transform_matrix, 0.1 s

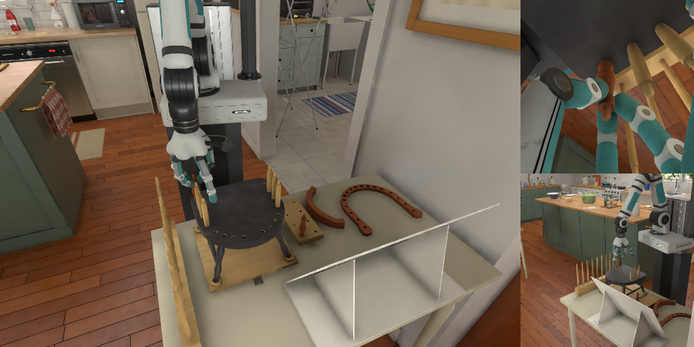R 378 -16 220, 0 -2 -100, 22 -97 2, 9, tips 0 -13 145, 89 -29 145, 7 9 146, -8 11 146, -88 -29 145. Base. Camera 996 66 662, -81 12 -58, 15 99 0
matrix: 0.975 0.223 0.003 0.378 0.223 -0.975 -0.024 -0.016 -0.002 0.024 -1.000 0.220; gripper: 0.009; thumb: 0.000 -0.013 0.145; index: 0.089 -0.029 0.145; middle: 0.007 0.009 0.146; ring: -0.008 0.011 0.146; little: -0.088 -0.029 0.145
base: 0.000 0.000 0.000

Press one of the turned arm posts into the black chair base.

matrix: 0.975 0.224 0.004 0.378 0.224 -0.974 -0.024 -0.016 -0.001 0.024 -1.000 0.221; gripper: 0.000; thumb: 0.000 -0.010 0.143; middle: 0.005 0.008 0.144; ring: -0.006 0.008 0.144; little: -0.089 -0.029 0.145
